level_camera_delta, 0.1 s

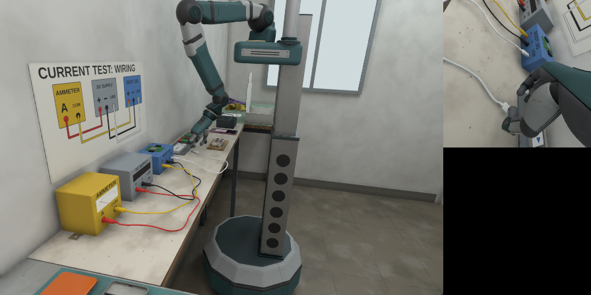R -93 381 1086, -15 98 14, -68 0 -74, 14, tips 17 26 107, 17 68 108, 6 43 74. Base. Camera 412, 1 33 94, 100 -4 0

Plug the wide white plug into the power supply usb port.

R502521498499501499499t500500500i500500500m500500500 B500500500
